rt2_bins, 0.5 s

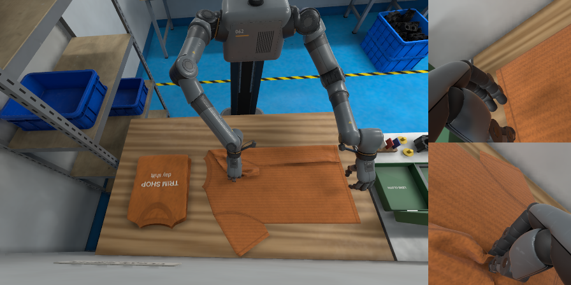R 644 -87 22, 0 0 -100, 100 -7 0, 0, tips 16 38 124, 24 51 125, 6 52 126, -13 48 121. L 686 412 79, 0 -1 -100, -99 -17 0, 33, tips 16 -22 124, 26 -72 125, 6 -72 125, -15 -72 121. Base. Camera 963 -119 957, -48 -8 -87, -2 100 -8

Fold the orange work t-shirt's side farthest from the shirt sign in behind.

0 126 127 140 124 96 125 255 128 128 128 128 128 128 128 128 128 128 128 128 128 128 128 128 128 128 167 128 128 128 128 128 128 128 128 128 128 128 128 128 128 128
